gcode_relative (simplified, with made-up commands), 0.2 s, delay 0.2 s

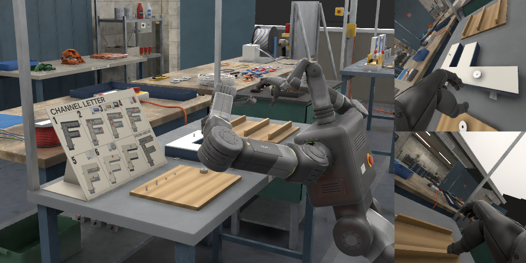R 480 -396 160, 60 -22 -77, 72 -26 64, 86, tips 15 -4 124, 21 98 125, 4 97 125, -13 98 122, -27 94 107. L 444 137 80, 2 -1 -100, -68 74 -2, 37, tips 15 -21 124, 24 -73 126, 6 -73 125, -10 -41 66, -21 -39 60. Base. Camera -293 1635 566, 46 -85 -25, -88 -48 1

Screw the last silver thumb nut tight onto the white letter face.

T2 G91 G1 X1.2 Y13.8 Z-0.2 A0.3 B0.7 C14.1 S37.8
